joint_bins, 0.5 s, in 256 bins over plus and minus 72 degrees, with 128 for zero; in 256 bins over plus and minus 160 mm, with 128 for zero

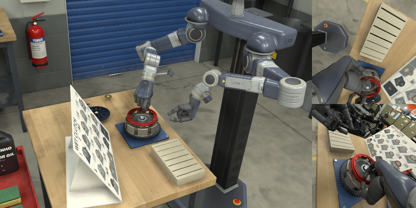R joints 40 61 -83 104 49 -61 23, 492 -27 85, 6 11 -99, 76 63 12, 4, tips 18 33 106, 18 59 109, 6 45 63, -10 43 56, -22 42 51. L joints 62 93 -96 121 75 -56 -150, 475 145 150, 76 -52 -38, 31 -21 93, 4, tips 15 -33 125, 16 -61 125, 6 -43 74, -10 -41 66, -21 -39 59. Torso joints 629. Base. Camera 1232 1084 950, -49 -69 -53, -83 55 5

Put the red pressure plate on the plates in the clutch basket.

127 129 129 124 134 127 124 0 128 128 128 128 128 128 128 128 128 128 128 128 128 128 128 128 128 128 128 128 128 128 10 128 128 128 128 128 128 128 128 128 128 128 128 128 128 128 128 128 128 128
